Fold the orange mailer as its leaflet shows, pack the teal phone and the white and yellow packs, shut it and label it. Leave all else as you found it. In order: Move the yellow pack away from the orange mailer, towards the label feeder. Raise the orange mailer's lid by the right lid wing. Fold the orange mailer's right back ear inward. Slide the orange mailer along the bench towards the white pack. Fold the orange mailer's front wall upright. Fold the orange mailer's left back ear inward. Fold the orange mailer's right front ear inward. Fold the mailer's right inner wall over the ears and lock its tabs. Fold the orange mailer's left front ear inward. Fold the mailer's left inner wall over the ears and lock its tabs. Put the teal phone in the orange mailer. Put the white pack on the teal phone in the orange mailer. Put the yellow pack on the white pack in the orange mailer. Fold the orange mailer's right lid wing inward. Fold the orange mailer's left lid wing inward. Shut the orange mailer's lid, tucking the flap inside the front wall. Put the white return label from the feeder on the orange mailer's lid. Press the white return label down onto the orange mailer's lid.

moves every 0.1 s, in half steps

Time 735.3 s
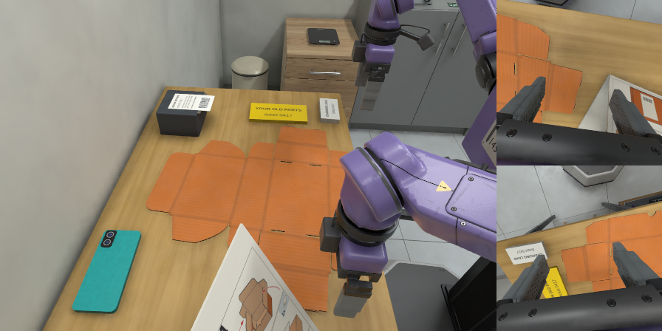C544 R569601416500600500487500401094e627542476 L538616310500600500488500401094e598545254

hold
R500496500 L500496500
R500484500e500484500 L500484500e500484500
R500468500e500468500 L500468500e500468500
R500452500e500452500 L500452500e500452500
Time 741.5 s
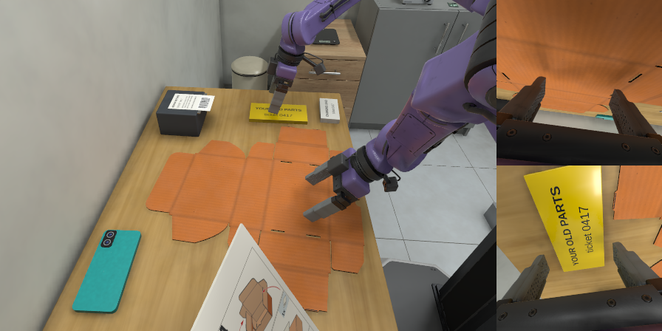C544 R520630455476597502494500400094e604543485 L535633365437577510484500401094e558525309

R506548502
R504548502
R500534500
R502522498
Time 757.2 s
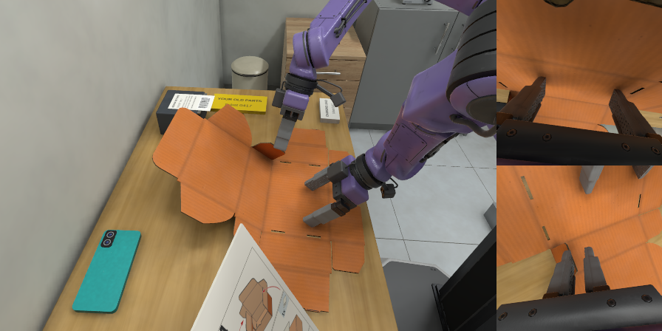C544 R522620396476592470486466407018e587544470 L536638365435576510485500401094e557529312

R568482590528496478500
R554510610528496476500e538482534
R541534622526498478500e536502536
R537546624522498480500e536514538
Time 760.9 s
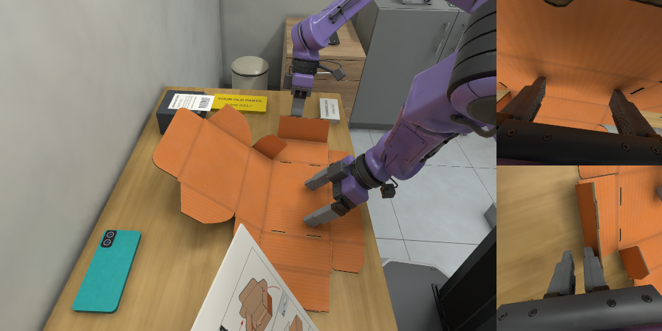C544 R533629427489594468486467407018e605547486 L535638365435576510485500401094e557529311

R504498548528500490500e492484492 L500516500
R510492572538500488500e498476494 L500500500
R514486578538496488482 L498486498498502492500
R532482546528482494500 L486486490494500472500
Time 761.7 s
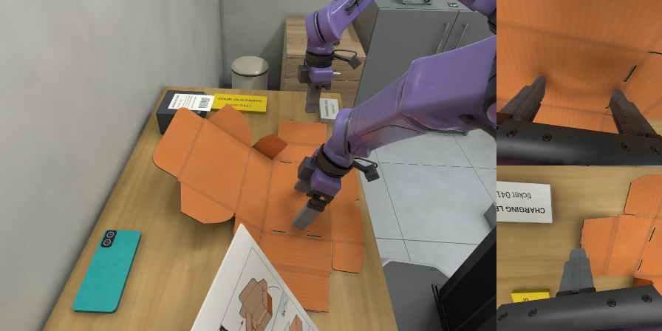C544 R546625435498600493515493401000e608542487 L529637362472596503486499401094e558526302

R554500468502448500500 L464506486492500428500e472574464
R552502470502448500500 L480512490496502448500
R552504470502450500500 L494520496
R548506472504450500500e506508506 L502526500
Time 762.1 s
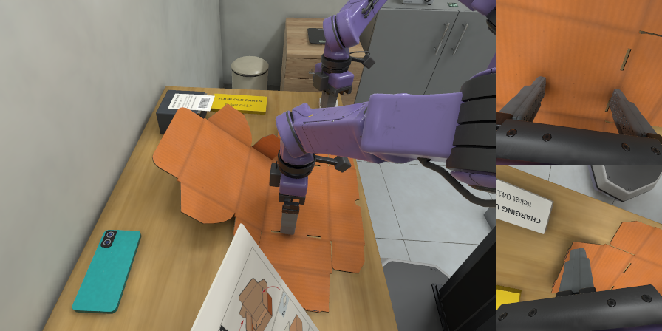C544 R555625429500600494546495411000e611542489 L525640360501600500485500401094e554536297

R546508474504450500500 L502524502
R540510476502448500500 L500516510
R534512476502448502500 L500514522500498500500
R530514478502448500500 L498516540500496500500
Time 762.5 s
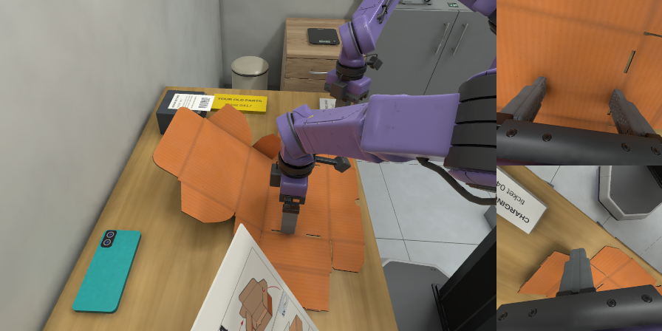C544 R563627424500600496572497430000e611544489 L525640362500600500485500401094e554538299

R528516480502448500500 L496516554500496500500
R526518482502450500500e492512500 L494514562500496500500
R496502502500500500500 L496502502500500500500
L496502500
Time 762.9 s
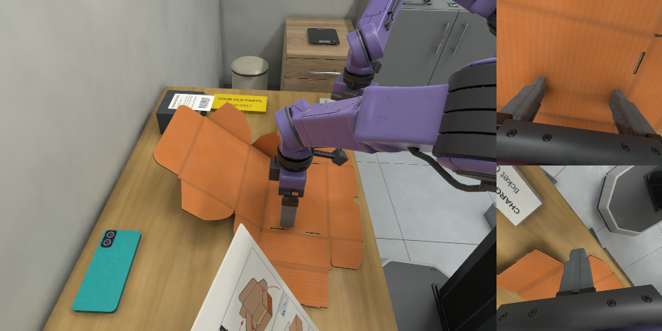C544 R565628423501600497582498443000e610545489 L525640366500600500486500401094e553538302

hold
hold
hold
L500500498500500500460
L500488496500500500460
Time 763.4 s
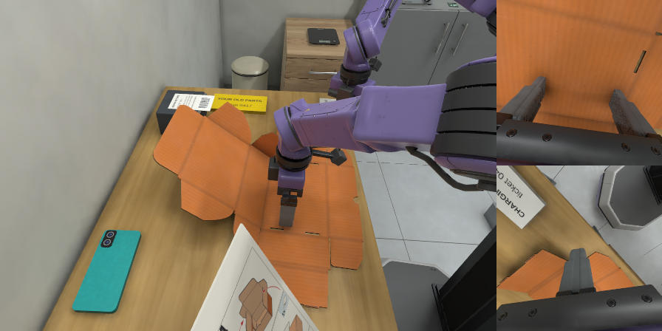C544 R564628423501600497580498440000e610545489 L524640366500600500486500401094e553538303

L500474488498500500460
L500462452484500502500
L500460410468500504500e516454486
L501468378456500506500e518452486
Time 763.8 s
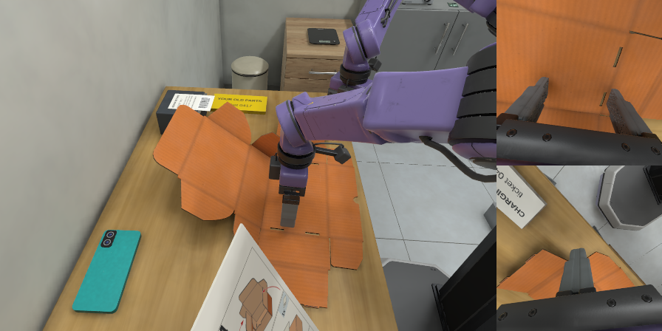C544 R564628423501600497580497440000e610545489 L524635358499600492486492401071e555532300

L501480366454500506460e518458488
L499488364456500506460e516466490
L495492366458500504469e514474488
L489498366462500504500e510482484
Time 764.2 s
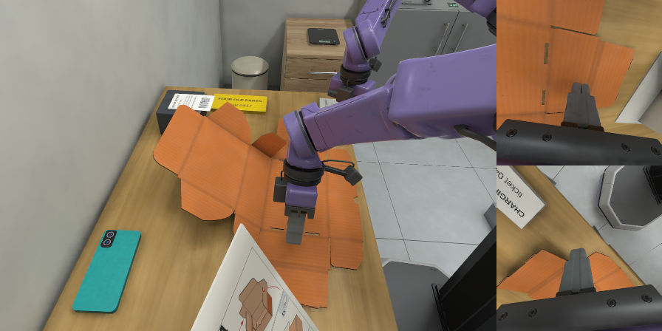C544 R564628423501600497580497440000e610545489 L524632334495594466487466407000e558526297

L485506368466500504500e506492480
L483520372472500504500e502504476
L483532382478500502500e498514476
L490536420486500500500e492520488
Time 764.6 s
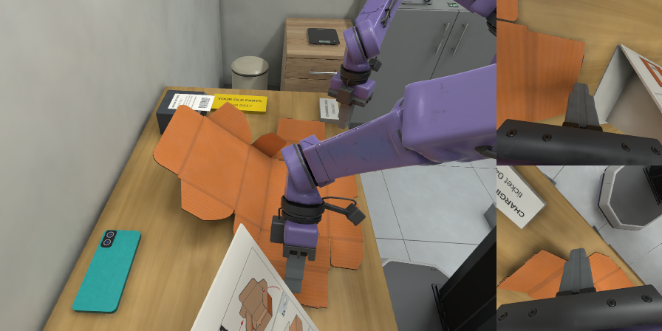C544 R564628423501600497580497440000e610545489 L521635312493586450488450414000e559526293

L496532464e490520500
L500524496e492516504
L500516508504502500500e496510500
R504504498500494500500 L502508520512500500500e500504486
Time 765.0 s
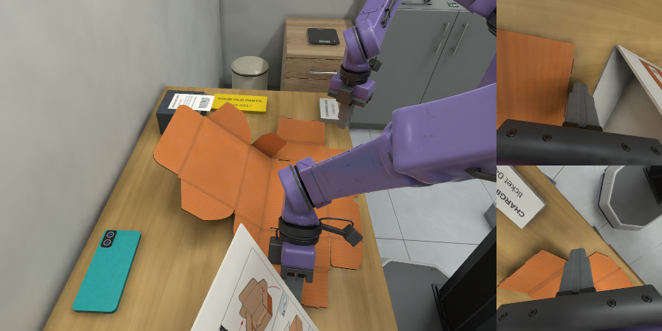C544 R564628423501600497580497440000e610545489 L521640308493585448487448416000e558529293

R508506494500486500500 L504502532520500498500
R512508492500482500500 L506502550522498498500
R512508494500480500500 L506502564522496498500
R510510494500480500500 L508504574520496498500
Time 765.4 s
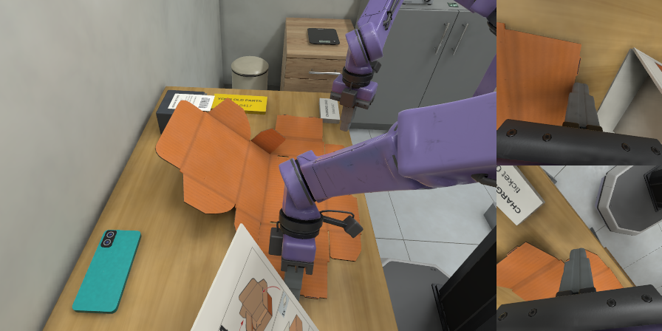C544 R566629422501600497585498448000e610545489 L522640315494591459488459410000e558529291

R508510494502480500500 L508504576518496498500e494512512
R508510492502480502500 L508502576518496498500e492514516
R510508490502482502500 L508502572516496498500e492514514
R510508492500482500500 L506502564516496498500
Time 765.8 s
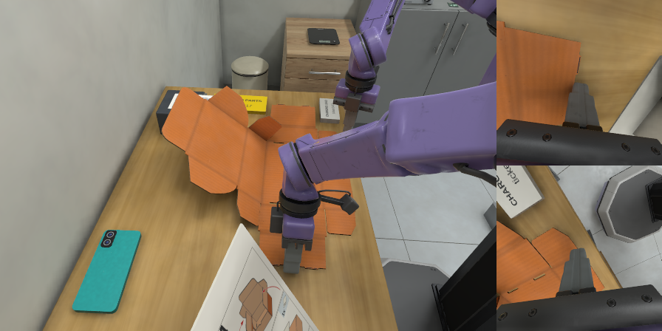C544 R568631421501600498591499459000e609546488 L523640329497595469490469406000e557530294

R510510492500480500500 L504500552512496498500
R508510492500480500500 L504488530512498498500
R508508492500480500500 L502476516512500500540
R508506492502482500500 L500470536512500500540
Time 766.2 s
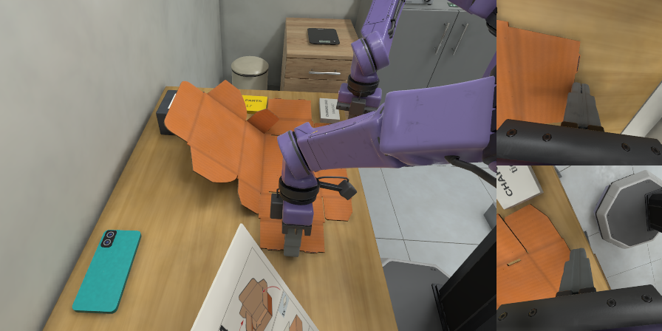C544 R569633419501600499595499470000e607546488 L524638336498597476491476403015e557530294

R510506492502480502500 L500472574512500500540e498498522
R508508494502480502500 L498478604512500498540e492508546
R506510498500480500500 L499484616514500498539e490516552
R504510498500482500500 L499492616514500498500e490520558
